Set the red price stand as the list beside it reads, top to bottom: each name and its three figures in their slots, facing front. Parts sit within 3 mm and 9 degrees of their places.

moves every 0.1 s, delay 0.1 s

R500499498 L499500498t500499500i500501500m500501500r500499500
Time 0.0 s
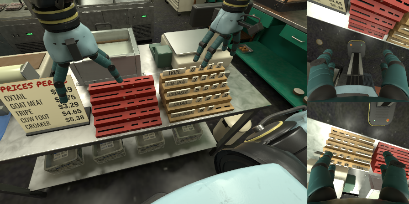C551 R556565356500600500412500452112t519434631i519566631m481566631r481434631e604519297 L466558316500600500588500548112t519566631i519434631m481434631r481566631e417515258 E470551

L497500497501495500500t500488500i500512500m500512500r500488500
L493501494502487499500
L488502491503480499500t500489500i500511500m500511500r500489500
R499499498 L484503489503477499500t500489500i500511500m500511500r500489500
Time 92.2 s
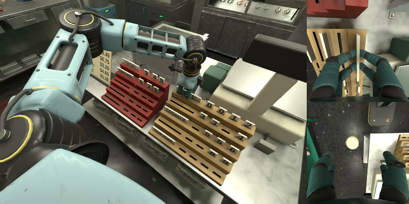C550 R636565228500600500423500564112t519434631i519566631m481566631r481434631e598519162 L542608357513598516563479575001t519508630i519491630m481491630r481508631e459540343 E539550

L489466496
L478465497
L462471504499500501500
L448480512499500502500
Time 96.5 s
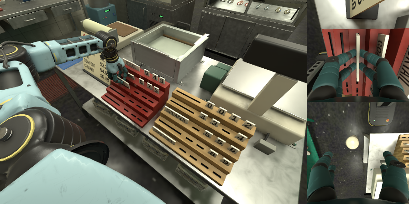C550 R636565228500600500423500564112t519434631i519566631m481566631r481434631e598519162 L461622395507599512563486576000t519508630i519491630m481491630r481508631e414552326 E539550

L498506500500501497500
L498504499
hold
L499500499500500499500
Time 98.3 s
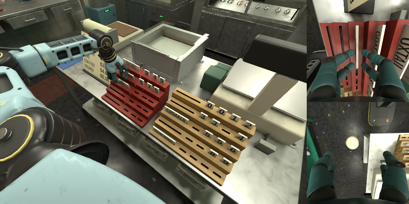C550 R636565228500600500423500564112t519434631i519566631m481566631r481434631e598519162 L467615389514597517562477575015t519516630i519484631m481484631r481516631e409553321 E539550

L562489457i500503500m500502500r500497500
L564491457499500500500t500497499i500506498m500505498r500494498
Re500501500 L565492457t500501501i500499501m500499501r500500501e526488524
L565493457499500500500t500496499i500506498m500506498r500493498
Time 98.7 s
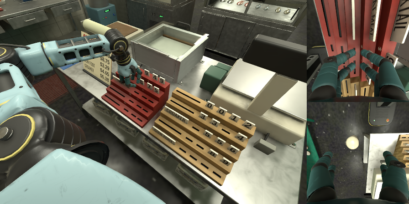C550 R636565228500600500423500564112t519434631i519566631m481566631r481434631e598519162 L483611378514597518562478575009t519513630i519488630m481487630r481512631e412552325 E539550

L564492457t500502501i500498501m500497501r500502501
L564493456t500500501i500498501m500499501
L564493456t500501501
L565493456499500500500
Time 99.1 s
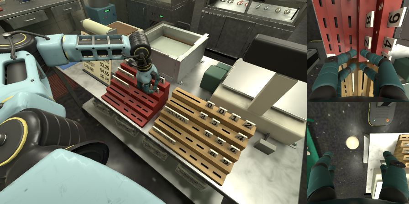C550 R636565228500600500423500564112t519434631i519566631m481566631r481434631e598519162 L506608362513598517562478575009t519513631i519488631m481488630r481511631e427545335 E539550

L565493457
L565493457e565480519
L565493457
L565493457
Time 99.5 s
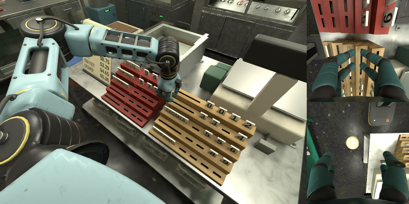C550 R636565228500600500423500564112t519434631i519566631m481566631r481434631e598519162 L526606349512598517562479575010t519513631i519487631m481487631r481512631e447540342 E539550

L564494457
L561499461
L556504466
L543509476
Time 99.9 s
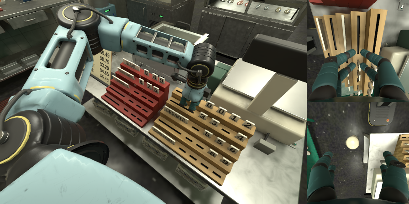C550 R636565228500600500423500564112t519434631i519566631m481566631r481434631e598519162 L546605336512598517562479575010t519513631i519487631m481487631r481512631e468537342 E539550

L529512485
L515509493
hold
hold
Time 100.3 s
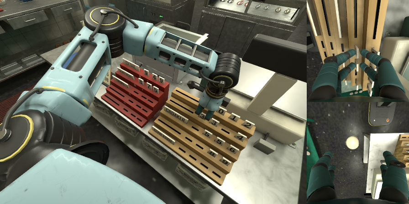C550 R636565228500600500423500564112t519434631i519566631m481566631r481434631e597519162 L555608331512598517562479575010t519513631i519487631m481487631r481512631e475538341 E539550

hold
L499500500
hold
hold
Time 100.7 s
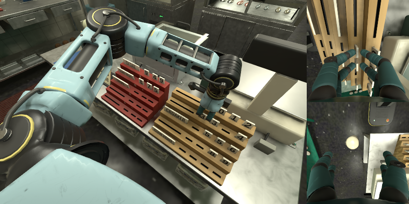C550 R636565228500600500423500564112t519434631i519566631m481566631r481434631e598519162 L556608331513598516562479575010t519513631i519487631m481487631r481512631e476539341 E539550

hold
L497500500
L497500501
L497500501
hold
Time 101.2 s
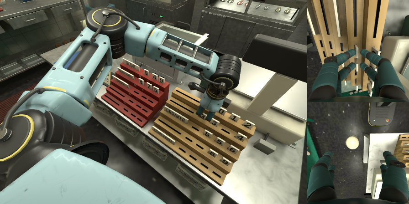C550 R636565228500600500423500564112t519434631i519566631m481566631r481434631e598519162 L556609331513598516562479575010t519513631i519487631m481487631r481512631e476539341 E539550

hold
hold
L498506500500500501500
L498513500e503503500
L498518500e505505500
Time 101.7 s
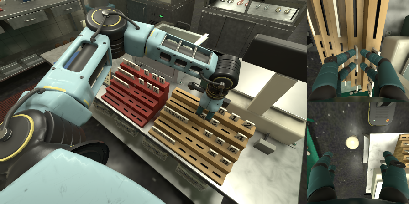C550 R636565228500600500423500564112t519434631i519566631m481566631r481434631e598519162 L556609331513598516562479575010t519513631i519487631m481487631r481512631e476539341 E539550

L499518499e504505500
L499513499
hold
hold
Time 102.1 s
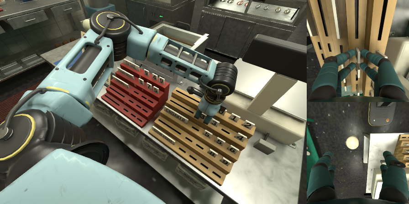C550 R636565228500600500423500564112t519434631i519566631m481566631r481434631e598519162 L556615331512598516563480575010t519513631i519487631m481487631r481512631e477541341 E539550

Lt500495500i500505500m500505500r500495500
hold
Lt500495500i500505500m500505500
Lt500499500i500501500m500505500r500495500
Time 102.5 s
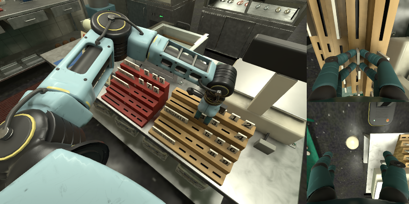C550 R636565228500600500423500564112t519434631i519566631m481566631r481434631e598519162 L556615331512598516563480575004t519510631i519490631m481490631r481510631e478541341 E539550

Lt500498499i500502499m500503500r500497500
Lt500494497i500509496m500507497r500493497
Lt500489495i500516492m500513493r500487493
Lt500486493i500521489m500518489r500482489
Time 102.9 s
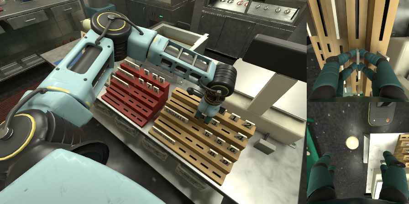C550 R636565228500600500423500564112t519434631i519566631m481566631r481434631e598519162 L556615331512598516563480575002t519509631i519490631m481493631r481506631e478541341 E539550

Lt500487494m500517490r500483490
Lm500516491
Lr500484491
hold
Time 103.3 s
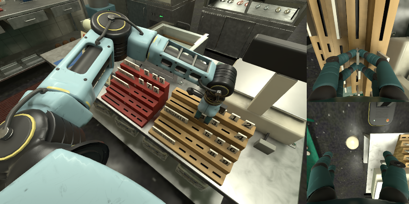C550 R636565228500600500423500564112t519434631i519566631m481566631r481434631e598519162 L556615331512598516563480575000t519508630i519491631m481494630r481505630e478541341 E539550

L498498500
L497490499
L495481498
L485478501
L473480507499500502500
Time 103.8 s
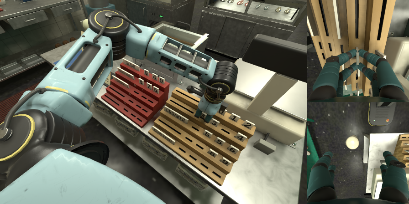C550 R636565228500600500423500564112t519434631i519566631m481566631r481434631e598519162 L554611331512598517563479575000t519507630i519491631m481494630r481505630e475539341 E539550

L458486517499500503500
L447493525500500504500
L440498532500500504500
L438502535500500504500e443504499
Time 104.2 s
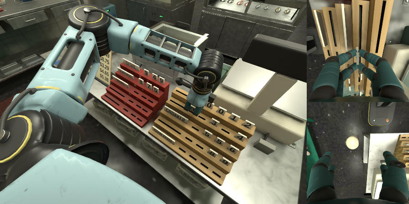C550 R636565228500600500423500564112t519434631i519566631m481566631r481434631e598519162 L540608338510598516563481575000t519507630i519491631m481494630r481505630e461538343 E539550

L437505537500499505500e444507496
L437505537500499505500e445507492
L436506537500499505500
L436506537500500505500
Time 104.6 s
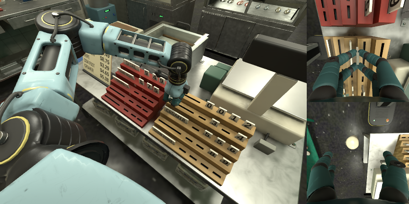C550 R636565228500600500423500564112t519434631i519566631m481566631r481434631e598519162 L521609350505599516563484576000t519507630i519491631m481494630r481505630e443541341 E539550

L437506538501500505500
L436507538501500505500
L437507538501499505500
L438509537500499505500
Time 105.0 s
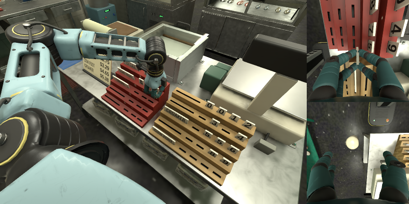C550 R636565228500600500423500564112t519434631i519566631m481566631r481434631e598519162 L505611361502599517564486576000t519507630i519491631m481494630r481505630e431544337 E539550

L443512535500499505500
L451515532
L465517525501500504500
L478516517
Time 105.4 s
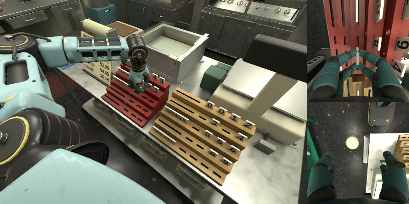C550 R636565228500600500423500564112t519434631i519566631m481566631r481434631e598519162 L487615373497599516564489576000t519507630i519491631m481494630r481505630e420549331 E539550

L489512509
hold
hold
hold
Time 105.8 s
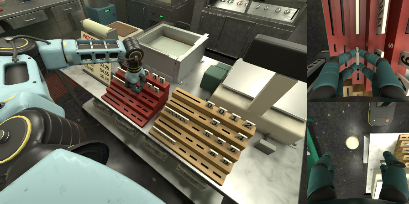C550 R636565228500600500423500564112t519434631i519566631m481566631r481434631e598519162 L484618376495598517564490576000t519507630i519491631m481494630r481505630e420550331 E539550

hold
hold
L500499499
L501499499
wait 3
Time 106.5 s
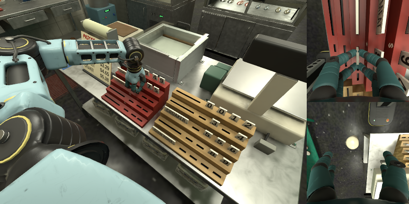C550 R636565228500600500423500564112t519434631i519566631m481566631r481434631e598519162 L484618376495598517564490576000t519507630i519491631m481494630r481505630e420550331 E539550

hold
L500502500
L500504500
L501505500
L501506499499500500500
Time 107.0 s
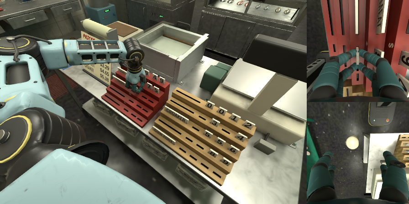C550 R636565228500600500423500564112t519434631i519566631m481566631r481434631e598519162 L484619376495598517564490576000t519507630i519491631m481494630r481505630e420550331 E539550

L500506499497500498500
L498506500495501495500
L497506501494501492500
L496506502494501491500
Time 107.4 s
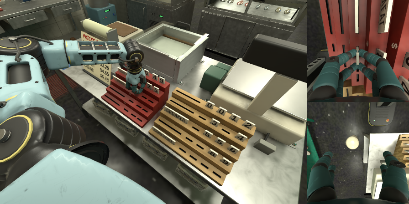C550 R636565228500600500423500564112t519434631i519566631m481566631r481434631e598519162 L484622376499599513564491576000t519507630i519491631m481494630r481505630e420550331 E539550

L496504502495500493500
L497502501497500495500
hold
L500500499
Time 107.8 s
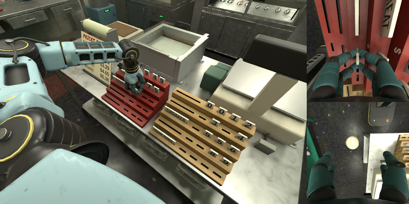C550 R636565228500600500423500564112t519434631i519566631m481566631r481434631e598519162 L484623377505600508564490576000t519507630i519491631m481494630r481505630e419551330 E539550

Lt500489495i500521489
hold
Li500520490m500515492r500485492
Lt500495498i500510496m500508497r500492497
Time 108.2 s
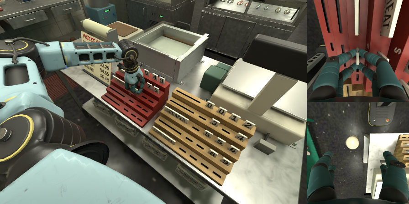C550 R636565228500600500423500564112t519434631i519566631m481566631r481434631e598519162 L484623377506599508564490576001t519508631i519491631m481494630r481505630e419551330 E539550

L499499499t500501500i500499500m500499500r500501500
L499498498502500498500t500502500i500497500m500498500r500502500
L498496498505500496500t500504500i500496500m500496500r500504500
L498492498505500496500t500507500i500494500m500493500r500507500
L498486498504500497500m500493500r500508500
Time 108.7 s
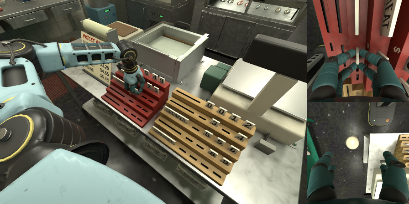C550 R636565228500600500423500564112t519434631i519566631m481566631r481434631e598519162 L484622376508599511564486576007t519511631i519488631m481491630r481508630e417551329 E539550

L504480493i500497499m500494500
L512475486i500499499
L526475477
L541476469t500499500e517488513
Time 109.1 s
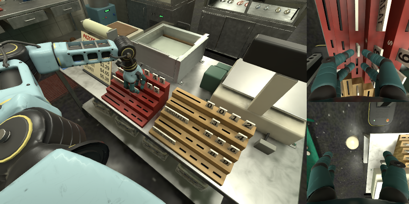C550 R636565228500600500423500564112t519434631i519566631m481566631r481434631e598519162 L487615373510599514563483575016t519516631i519484631m481485631r481515631e416551327 E539550

L554481465i500502500m500502500r500498500e528483521
L561484463t500494498i500508497m500509497r500492497e539479526
L564487463500500499500t500498499i500502499m500503499r500498499e544480526
L565488463t500494498i500509497m500509497r500491497e551479525
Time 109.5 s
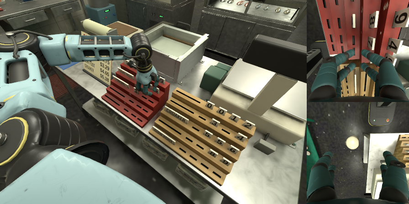C550 R636565228500600500423500564112t519434631i519566631m481566631r481434631e598519162 L505610362510599514563483575008t519512630i519488629m481490629r481511629e426546335 E539550

L566489463t500500501i500500501m500500501r500500501e557480523
L566489462t500496499i500507498m500507498r500493498e560479519
L566490462500500499500t500503501i500496502m500496502r500504502
L567489463t500502501i500496502m500495502r500504502
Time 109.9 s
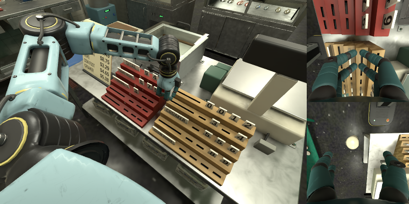C550 R636565228500600500423500564112t519434631i519566631m481566631r481434631e598519162 L523607352510598514563483576003t519510630i519492629m481493629r481508629e439541340 E539550

L567489463
L567489463500500498500
L567489462i500499501
L566489462
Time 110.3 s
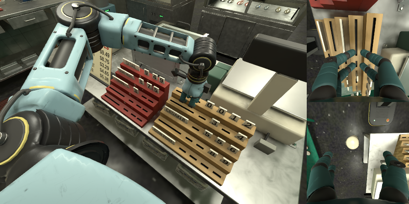C550 R636564228500600500423500564112t519434631i519566631m481566631r481434631e598519162 L544603340510598515563482576010t519513631i519487631m481487631r481512631e461535342 E539550

L566489462501501498500
L566489463e567494478
L567490463
L567491464500500498500
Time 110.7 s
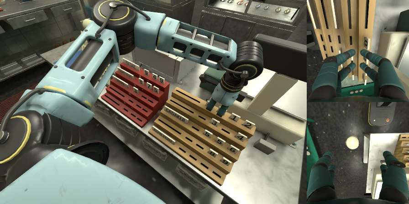C550 R636565228500600500423500564112t519434631i519566631m481566631r481434631e598519162 L568599327511598516563481575010t519513631i519487631m481487631r481512631e488533335 E539550

L564494465
L559498469
L548504476
L534509486501500498500
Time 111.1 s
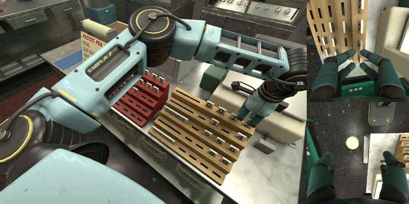C550 R636565228500600500423500564112t519434631i519566631m481566631r481434631e597519162 L587599317511598515563481575010t519513631i519487631m481487631r481513631e506536324 E539550

L520510493
hold
hold
hold
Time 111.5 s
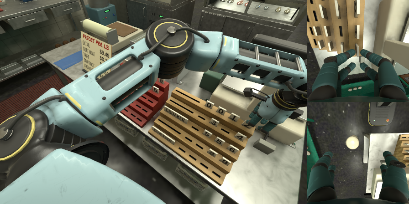C550 R636565228500600500423500564112t519434631i519566631m481566631r481434631e597519162 L592601315512598516563480575010t519513631i519487631m481487631r481513631e510538320 E539550

hold
hold
hold
hold
L497499501
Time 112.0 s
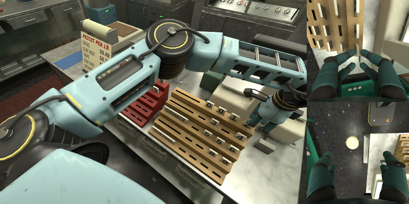C550 R636565228500600500423500564112t519434631i519566631m481566631r481434631e597519162 L592601315512598516563480575010t519513631i519487631m481487631r481513631e510538320 E539550

hold
hold
hold
hold
L498507501500500499500
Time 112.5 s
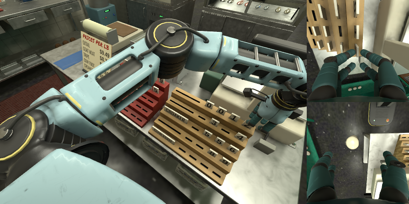C550 R636565228500600500423500564112t519434631i519566631m481566631r481434631e597519162 L592601315512598516563480575010t519513631i519487631m481487631r481513631e510538320 E539550

L498513501
L498518501
L499517501
L499513500
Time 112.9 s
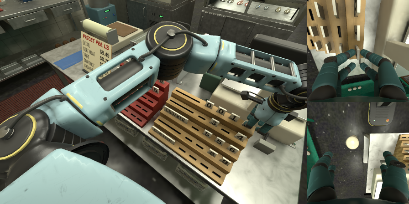C550 R636565228500600500423500564112t519434631i519566631m481566631r481434631e597519162 L592606315513598516563479575010t519513631i519487631m481487631r481513631e510540320 E539550

hold
hold
Lt500496500i500506500m500505500r500496500
hold
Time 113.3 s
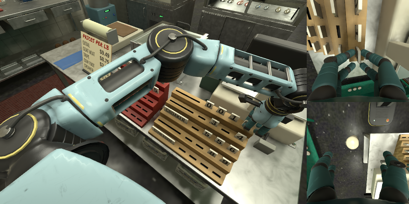C550 R636565228500600500423500564112t519434631i519566631m481566631r481434631e597519162 L592608315513598516563479575010t519513631i519487631m481487631r481513631e510541320 E539550

L497499499t500495500r500495500
Lt500501500i500501499m500505500r500495500
Lt500501500m500505500r500495500
Lt500497499i500506498m500503499r500497499
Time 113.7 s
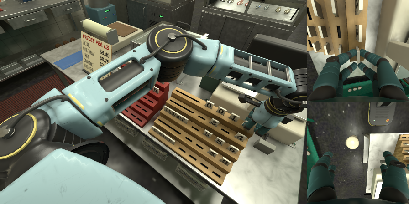C550 R636565228500600500423500564112t519434631i519566631m481566631r481434631e597519162 L592608315513598516563479575004t519511631i519490632m481492631r481507631e510541321 E539550

Lt500491497i500514495m500509495r500491495
Lt500487494i500520491m500516491r500484491
Lt500487493i500521489m500517490r500483490
Lt500487494
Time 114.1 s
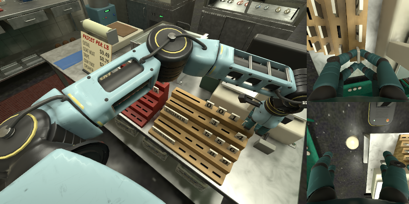C550 R636565228500600500423500564112t519434631i519566631m481566631r481434631e597519162 L592608315513598516563479575000t519509631i519492631m481494630r481505630e510541321 E539550

hold
hold
L499498500
L498490499
